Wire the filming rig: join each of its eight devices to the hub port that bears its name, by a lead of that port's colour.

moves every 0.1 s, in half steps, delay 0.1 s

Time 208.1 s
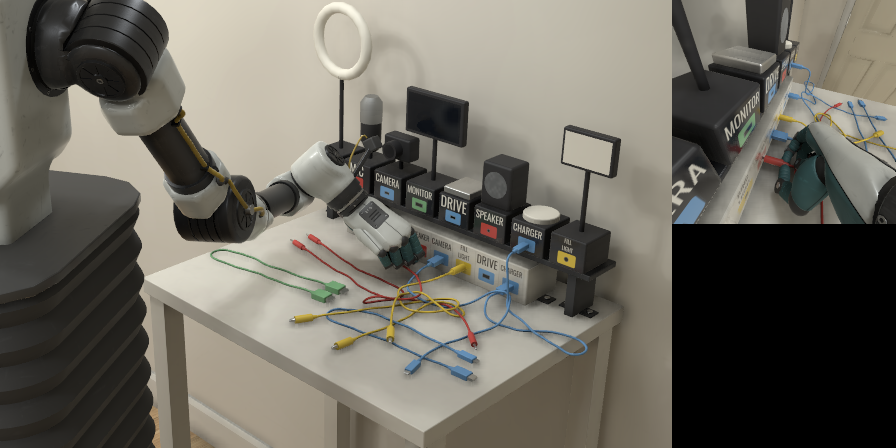C524 R532697658535588531567499426000t517538605i519553606m507543566r491540559l479540553e459645593

R507492515m500501497l500501498
R507494513r499501499
R506496511
R507496515
R510494520m500501500r500501499l500501500
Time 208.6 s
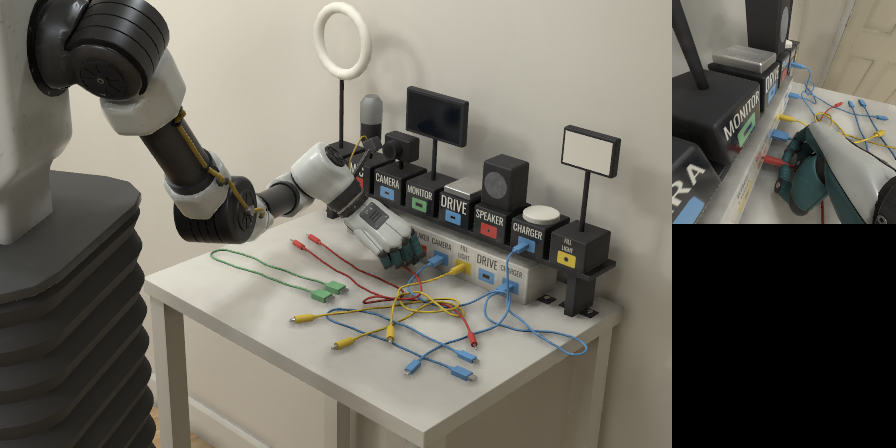C524 R532697658535588531567499426000t517538605i519553606m507544563r490541557l478541551e459645593

R508490519
R504488518
R505490515
R509494513
R507492513
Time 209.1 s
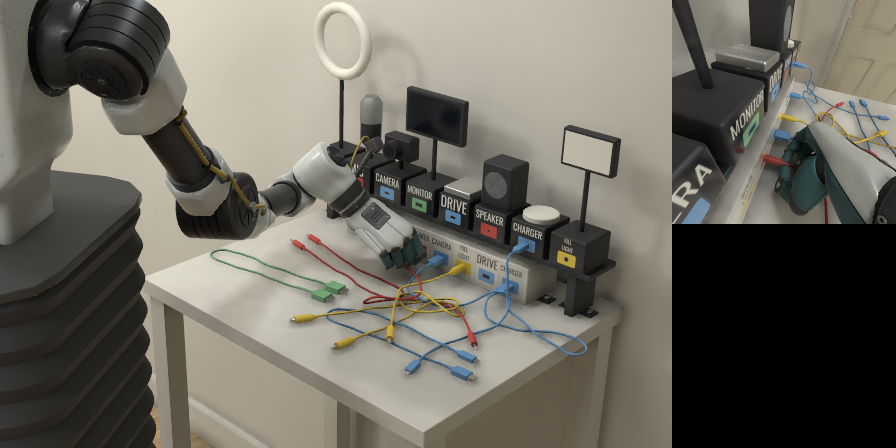C524 R533697659535588531567499426000t517538605i519553607m507545563r490542556l478542551e459644594

R505490515
hold
hold
R502492508t503512494i503487493r500501500
R498494500500500498500t502503500i501498498m500499505r500498502l500500502
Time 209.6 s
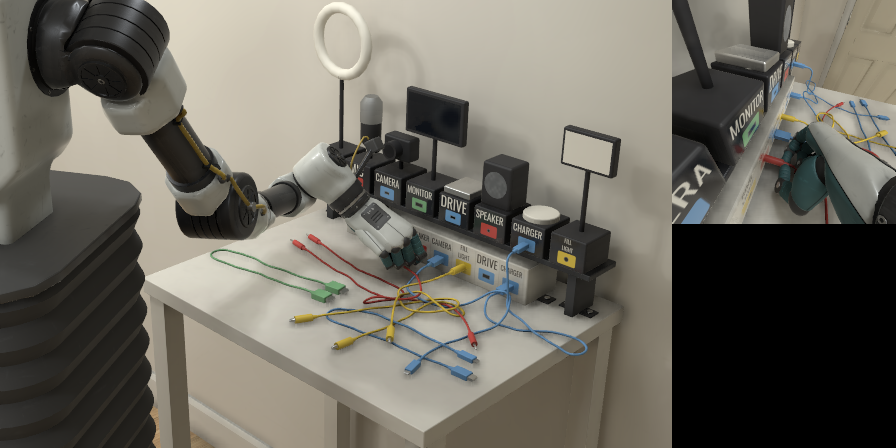C524 R533698659535588531567499426000t517538604i519553606m507545563r490542556l478542551e460644594

R492486491t501493501i499510500m500500506r500498505l501497505
R482478483500498500500t500490502i498514501m500499510r500498509l501497507
R469468470500494502500t500488503i498514501
R461464457500488502500t499493501i498507501l500500504
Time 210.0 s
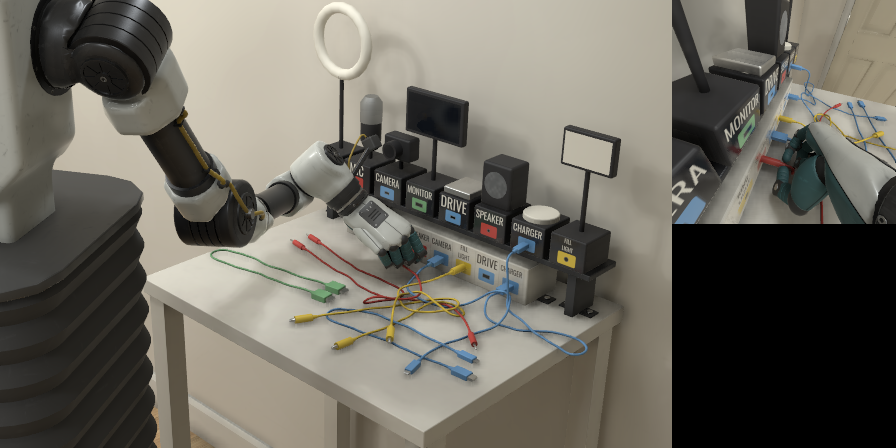C524 R531696658536588531567499426004t518533606i519560607m507545569r490540561l479539555e458647591

R464470456500478500500i500502500r500500502l500500502
R476480464500470500500t500500499
R490488473500464500500
R498494480500462500500
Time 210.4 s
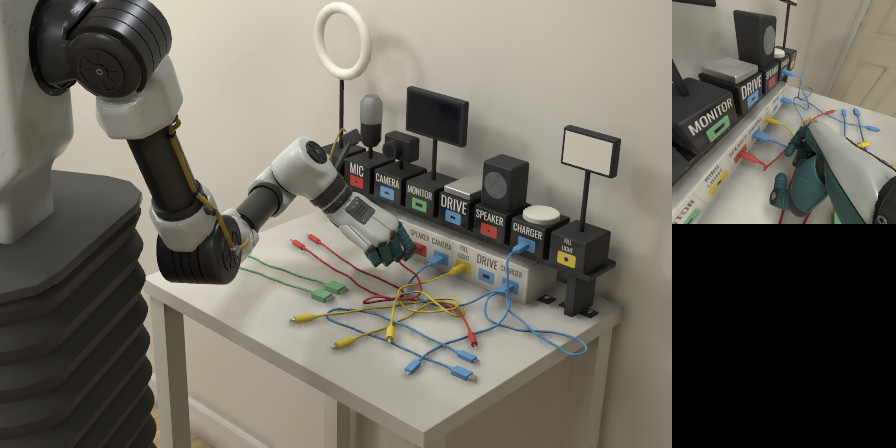C524 R524690649530588536578500437015t517526607i517568608m507544574r490540566l479539559e455654576

R500496482498462500500
R500496482498462500500
R500496482500462500500
R498496482500464500500
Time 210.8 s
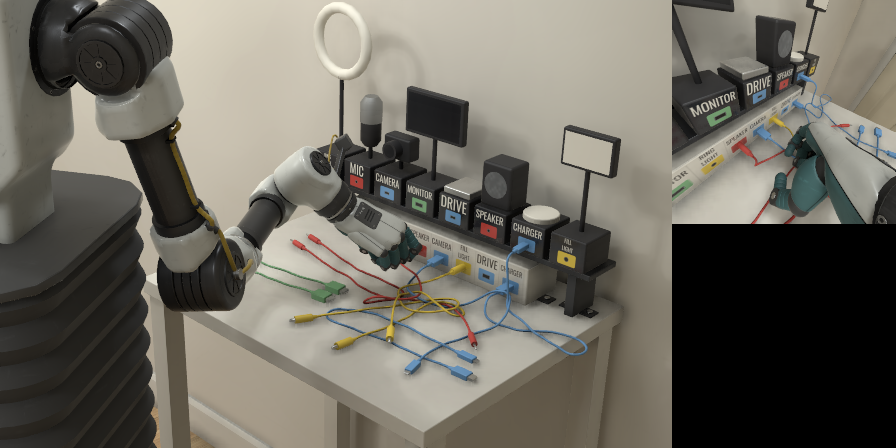C524 R524690645518589542592500461014t517526607i518567608m507544574r490540566l479539560e457657562

R498494482500462500500
R500496482500462500500
R500496482500462500500
R500496482500462500500
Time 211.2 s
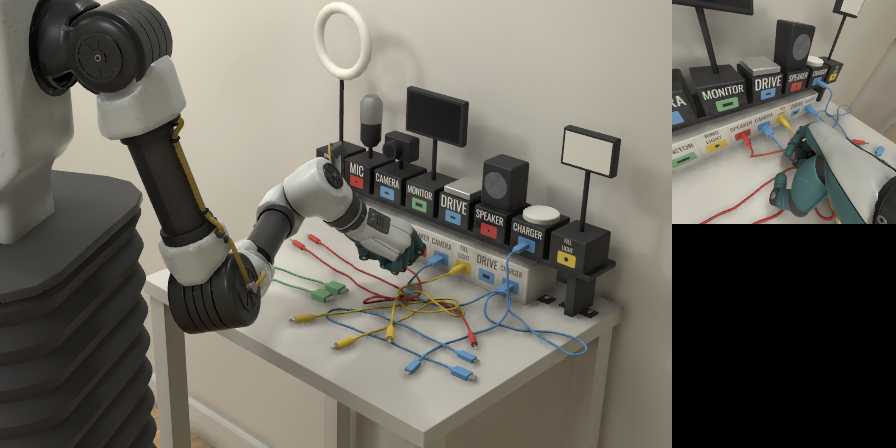C524 R524689642506589545599500488014t517526607i518567608m507544574r490540566l479539560e464656549

R500496482500462498500
R500496482498464498500
R499496484498464500500
R499496486500462500500
